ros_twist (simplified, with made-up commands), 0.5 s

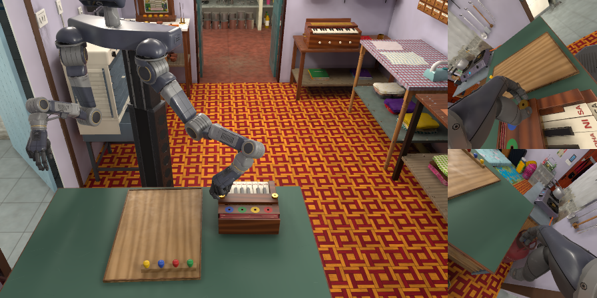R 440 -118 998, 0 0 -100, 86 50 0, 64, tips 15 7 125, 24 86 125, 6 86 125, -10 40 66, -22 39 59. L 266 602 938, 0 -1 -100, -63 77 -1, 17, tips 20 -32 124, 24 -62 125, 6 -64 125, -10 -43 56, -22 -42 51. Base. Camera 1244 1050 1890, -75 -34 -56, -41 91 0

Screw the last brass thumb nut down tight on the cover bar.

right_twist: {linear: {x: 0.000, y: 0.000, z: 0.000}, angular: {x: 0.00, y: 0.00, z: 0.00}}
right_gripper: {position: 0.064}
right_thumb: {thumb_x: 0.000, thumb_y: 0.000, thumb_z: 0.000}
right_index: {index_x: 0.000, index_y: 0.000, index_z: 0.000}
right_middle: {middle_x: 0.000, middle_y: 0.000, middle_z: 0.000}
right_ring: {ring_x: 0.000, ring_y: 0.000, ring_z: 0.000}
right_little: {little_x: 0.000, little_y: 0.000, little_z: 0.000}
left_twist: {linear: {x: 0.000, y: -0.001, z: 0.000}, angular: {x: -0.01, y: 0.00, z: 0.17}}
left_gripper: {position: 0.019}
left_thumb: {thumb_x: 0.019, thumb_y: 0.024, thumb_z: 0.007}
left_index: {index_x: 0.003, index_y: -0.019, index_z: 0.004}
left_middle: {middle_x: -0.001, middle_y: -0.015, middle_z: 0.005}
left_ring: {ring_x: 0.000, ring_y: 0.000, ring_z: 0.000}
left_little: {little_x: 0.000, little_y: 0.000, little_z: 0.000}
cmd_vel: {linear: {x: 0.000, y: 0.000}, angular: {z: 0.000}}
